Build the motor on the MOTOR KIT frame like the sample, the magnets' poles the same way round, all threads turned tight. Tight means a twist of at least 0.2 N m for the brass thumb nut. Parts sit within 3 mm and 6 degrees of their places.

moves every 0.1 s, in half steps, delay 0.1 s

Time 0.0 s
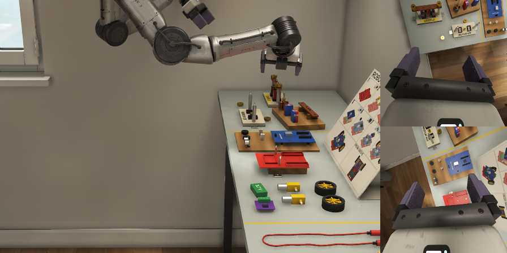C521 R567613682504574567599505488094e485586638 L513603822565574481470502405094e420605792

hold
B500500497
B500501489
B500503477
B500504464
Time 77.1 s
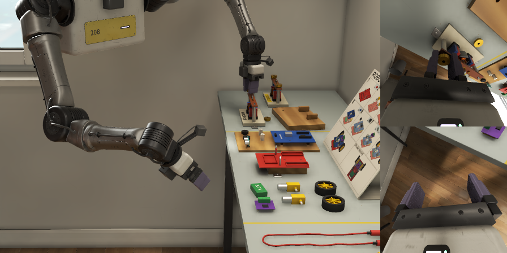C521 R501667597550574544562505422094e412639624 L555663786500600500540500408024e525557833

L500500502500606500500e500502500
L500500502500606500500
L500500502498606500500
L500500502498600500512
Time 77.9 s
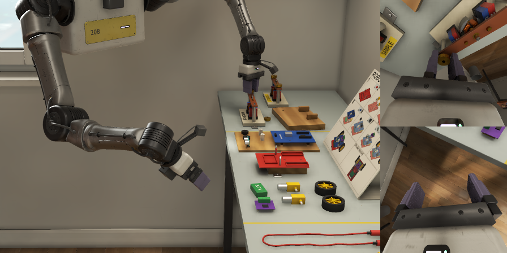C521 R501667597550574544562505422094e412639624 L555663787500600500425500434030e525557832

hold
hold
hold
hold
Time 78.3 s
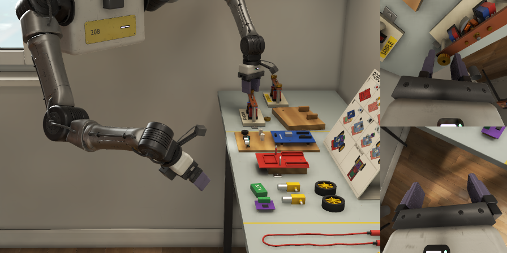C521 R501667597550574545562505422094e412639624 L555663787500600500426500433036e525557832

L500500500500454500500
L500500500500408500500
L500500500500388500500e495506505
L500500500500388500500
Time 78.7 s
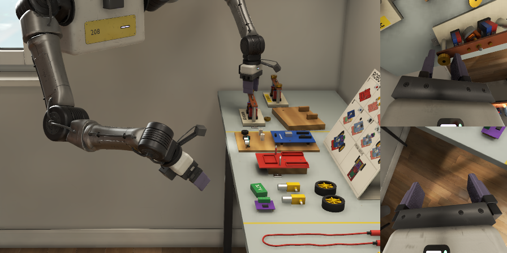C521 R501667597550574545562505422094e412639624 L555663787500600500460500409036e525557832

L500500500500388500500
L500500500500386500500
L500500500500386500500
L500500500500386500500
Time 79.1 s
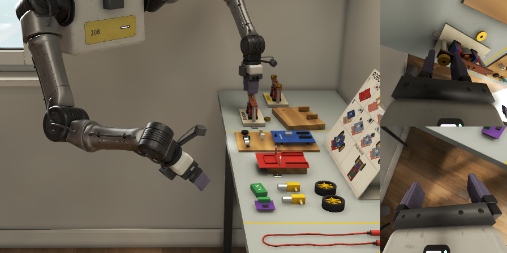C521 R501667597550574545562505422094e412639624 L555663786500600500540500408036e524557833

L500500500502386500500
L500502500502388500500
L500502498500388500500
L500500500500386500500
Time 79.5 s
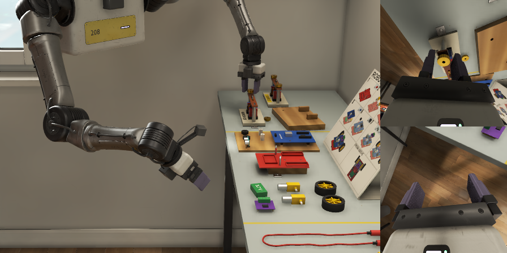C521 R501667597550574544562505422094e412639624 L555663786500600500591500458036e524558833

L500500500500386500500e493506508
L500500500500386500500
L500500498500386500500
L500500500500386500500
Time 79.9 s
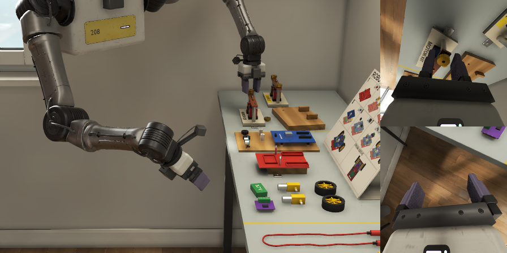C521 R501667597550574545562505422094e412639624 L555663786500600500588500548036e524559834

L500500500500388500500
L500500500500388500500
L500500500500386500500
L500500500500386500500
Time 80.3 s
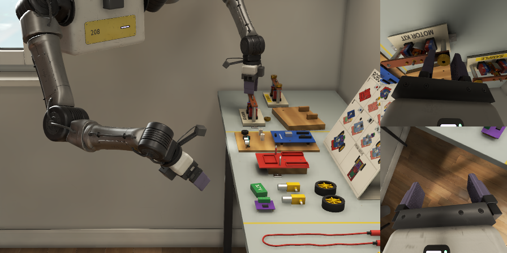C521 R501667597550574545562505422094e412639624 L555663786500600500525500597036e524559834

L500500500500388500500
L500500500500386500500
L500500500500386500500
L500502500500388500500
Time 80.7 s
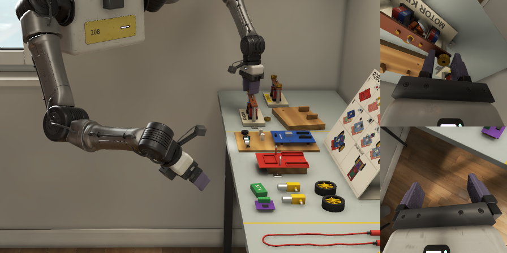C521 R501667597550574545562505422094e412639624 L555663786500600500454500589036e524559834

L500500500500388500500
L500500500500386500500e495506505
L500500500500386500500
L500500500500394500500
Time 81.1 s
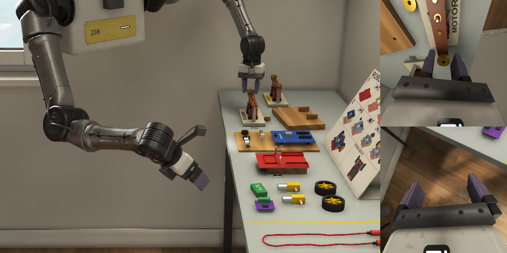C521 R501667597550574545562505422094e412639624 L555663786500600500401500516036e523559834

L500500500500432500500
hold
hold
L500500500500500500464
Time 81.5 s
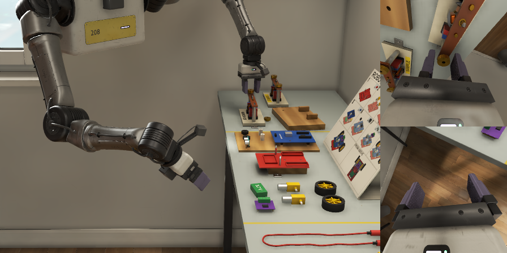C521 R501667597550574545562505422094e412639624 L555663786500600500403500476036e523560834

hold
hold
hold
hold
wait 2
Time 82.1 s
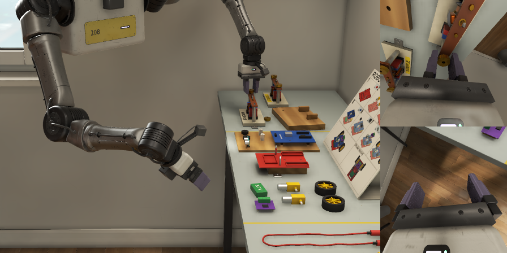C521 R501667597550574544562505422094e412639624 L555663786500600500403500476025e523560834

hold
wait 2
L500500500500544500500
L500500500500588500500
L500500500500606500500
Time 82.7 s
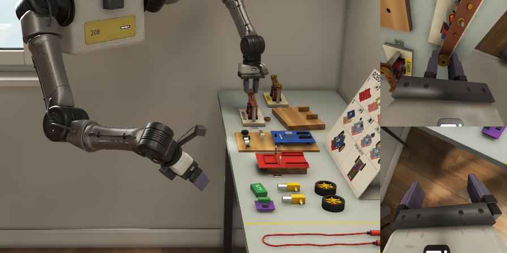C521 R501667597550574545562505422094e412639624 L555663786500600500401500487024e523559834

L500500500500606500500
L500500500500606500500
L500500500500608500500
L500500500500608500500
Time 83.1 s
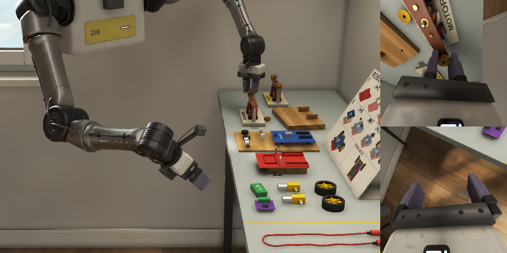C521 R501667597550574545562505422094e412639624 L555663786500600500420500560024e524559834

L500500500500606500500e500504500
L500500500500606500500
L500500500500608500500
L500500500500608500500
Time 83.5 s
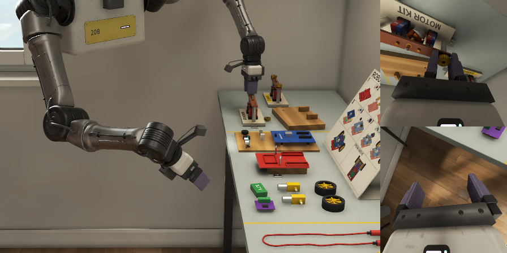C521 R501667597550574545562505422094e412639624 L555664786500600500486500599024e524559834

L500500500498606500500
L500500500498606500500
L500500500500608500500
L500500500500608500500
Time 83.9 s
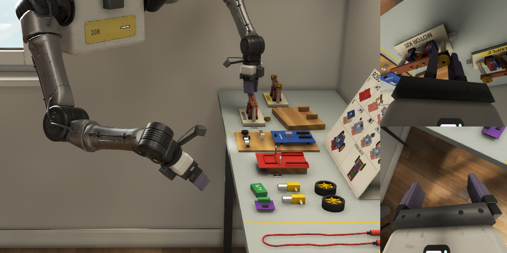C521 R501667597550574545562505422094e412639624 L555664786500600500560500580024e524558833

L500502500500608500500e500504500
L500502500500606500500
L500502500500606502500
L500502500500606502500
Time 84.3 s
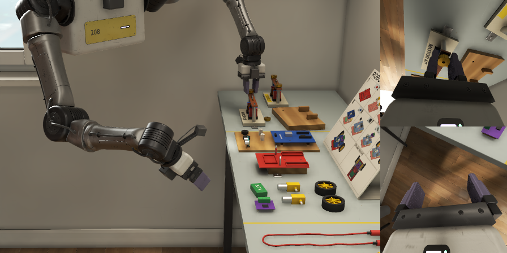C521 R501667597550574545562505422094e412639624 L555664786500600500599500515024e524558833

L500502500498608500500
L500502500498608500500
L500502500500606502500
L500502500500606500500
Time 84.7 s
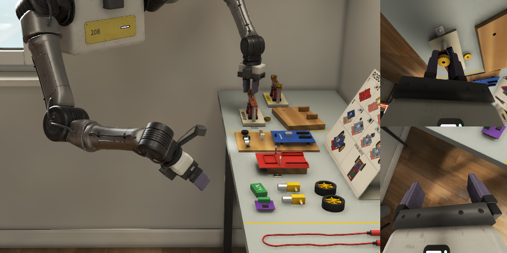C521 R501667597550574545562505422094e412639624 L555664786500600500580500441024e525558833

L500502500500608500500e500504500
L500502500500608500500
L500502500500608500500
L500502500500606500500
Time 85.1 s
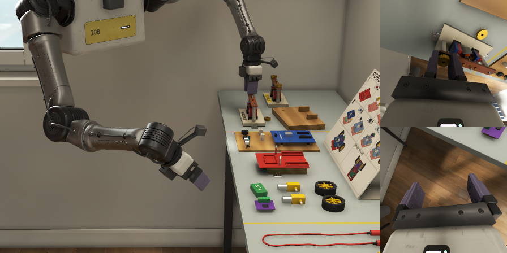C521 R501667597550574545562505422094e412639624 L555664786500600500515500401024e525558833

L500502500500606500500
L500502500500608500500
L500502500500600500512
L500502500500564500500
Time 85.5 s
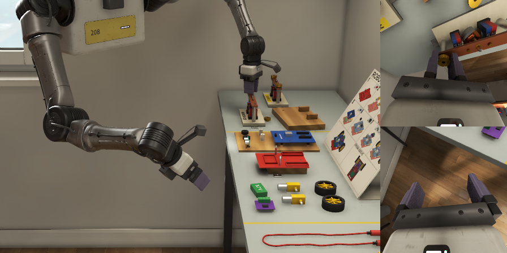C521 R501667597550574545562505422094e412639624 L555664786500600500450500414024e525557832

hold
hold
hold
hold
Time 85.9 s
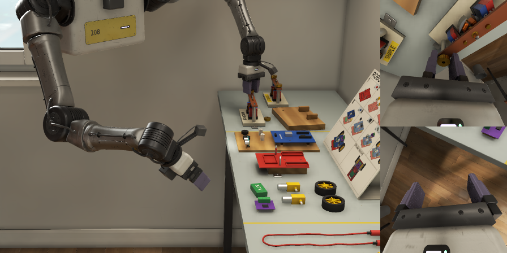C521 R501667597550574545562505422094e412639624 L555664786500600500421500439032e525557832

L500500500500500500500
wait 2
L500498500500456500500
L500498500500412500500e495506505
L500500500500394500500
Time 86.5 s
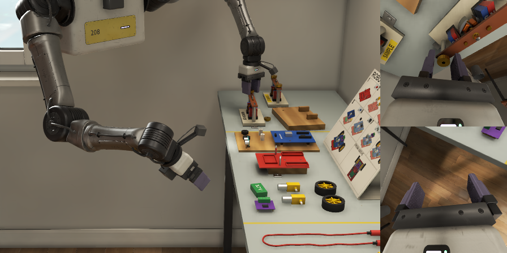C521 R501667597550574545562505422094e412639624 L555664786500600500423500437036e525557832

L500500498500394500500
L500500500500394500500
L500500500500394500500
L500500500500392500500
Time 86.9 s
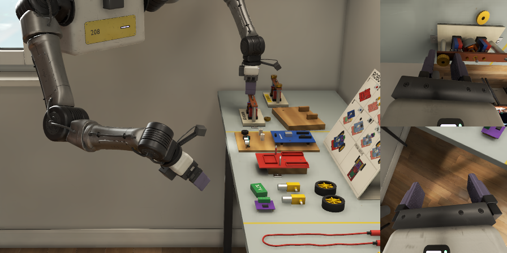C521 R501667597550574544562505422094e412639624 L555664786500600500498500400036e525558833

L500500500500392500500
L500500500500394500500
L500500500500394500500
L500500500500392502500
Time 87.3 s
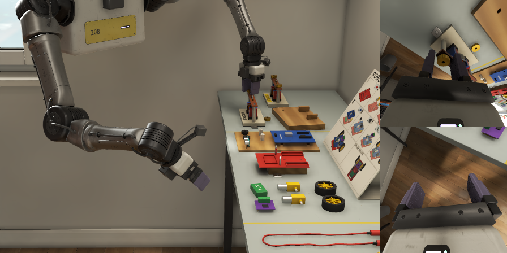C521 R501667597550574545562505422094e412639624 L555664786500600500561500421036e525558833

L500500500500392502500
L500500500502394500500e495508505
L500500500502394500500
L500498500500392500500
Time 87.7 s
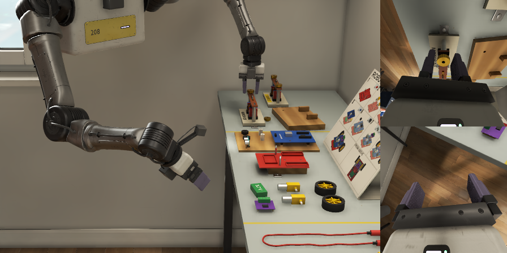C521 R501667597550574545562505422094e412639624 L555664786500600500600500497036e524558833

L500498500500392500500
L500500500500394500500
L500502500500394500500
L500500500500392500500
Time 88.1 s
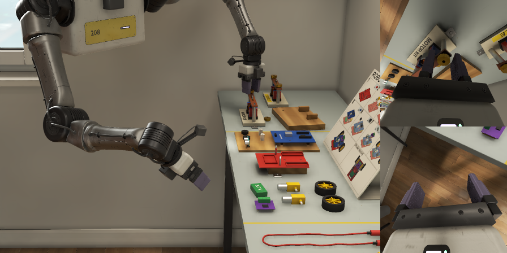C521 R501667597550574545562505422094e412639624 L555663786500600500579500561036e524559834

L500500500500392500500
L500500500500394500500
L500500500500394500500
L500500500500394500500
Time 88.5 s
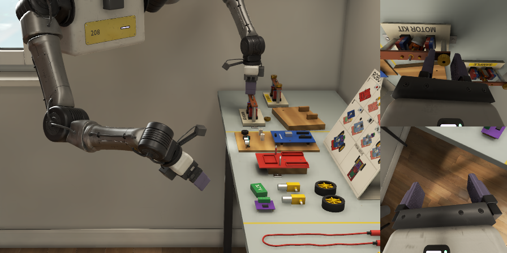C521 R501667597550574544562505422094e412639624 L555664786500600500513500599036e524559834

L500500500500392500500
L500498500500392500500
L500498500500394500500e495506505
L500500500500394500500
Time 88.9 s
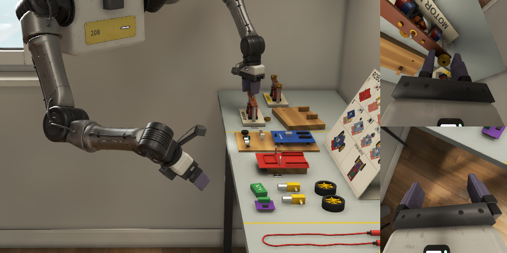C521 R501667597550574545562505422094e412639624 L555664786500600500440500580036e524559834

L500500500500392500500
L500500500500392502500
L500500500500400500500
L500500500502438500500
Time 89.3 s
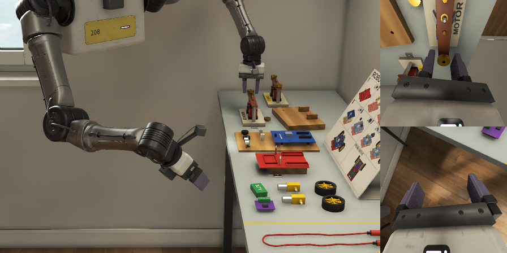C521 R501667597550574544562505422094e412639624 L555663786500600500400500504036e523559834

L500500500500476500500
L500500500500496500500
L500500500500500500464
hold
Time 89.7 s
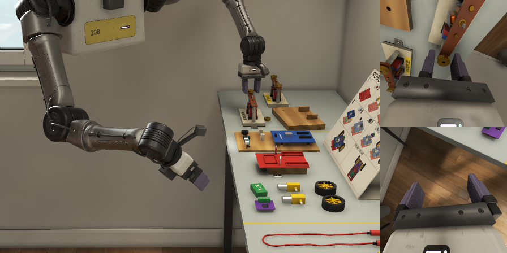C521 R501667597550574545562505422094e412639624 L555663786500600500403500476036e523560834

hold
hold
hold
hold
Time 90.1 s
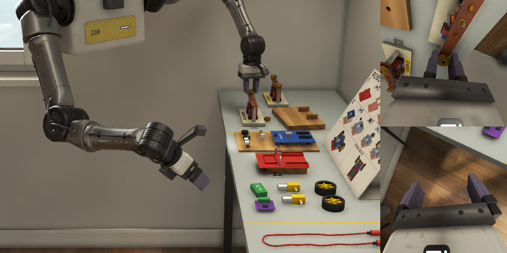C521 R501667597550574545562505422094e412639624 L555663786500600500403500476026e523560834

hold
hold
L500500500500544500500
L500500500500586500500
L500500500500606500500
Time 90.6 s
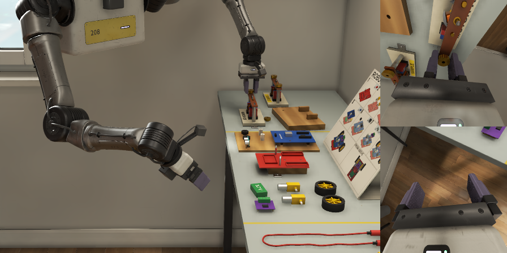C521 R501667597550574545562505422094e412639624 L555663786500600500400500497025e523560834

L500500500500606500500
L500500500500608500500
L500500502500608500500
L500500502500606500500e495502505
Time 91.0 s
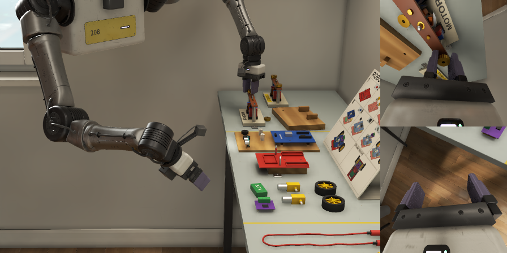C521 R501667597550574545562505422094e412639624 L555663786500600500427500568025e524559834

L500500502500606500500
L500500502498608500500
L500500502500608500500
L500500502500606500500
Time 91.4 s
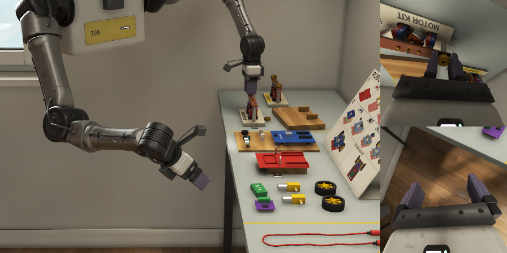C521 R501666597550574544562505422094e412639624 L555664786500600500496500600025e523559834

L500500502500606500500
L500500502500608500500
L500500502500608500500
L500500502500608500500
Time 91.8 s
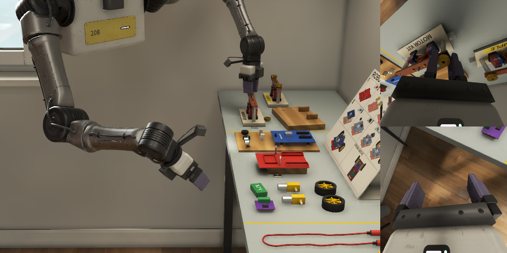C521 R501667597550574544562505422094e412639624 L555664786500600500568500574025e524558834

L502500500500606502500
L502500500500606502500
L502500500498608500500e498502502
L502500500498608500500
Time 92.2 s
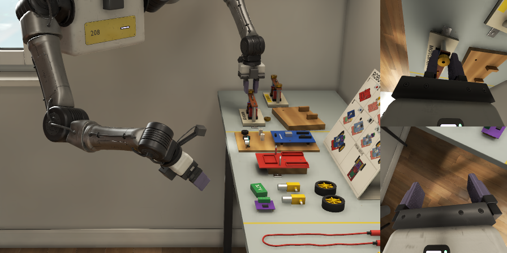C521 R501667597550574545562505422094e412639624 L555664787500600501600500505025e524558833

L502500500498606500500
L502500500500606500500
L502498500500608500500
L502498500500608500500
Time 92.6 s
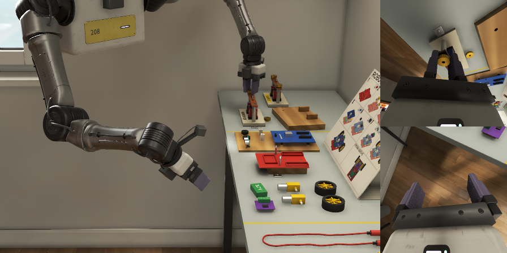C521 R501667597550574545562505422094e412639624 L555664786500600500574500433025e524558833

L502498500500606500500
L502498500500606500500
L502498500500608500500
L500498498500608500500e497506503
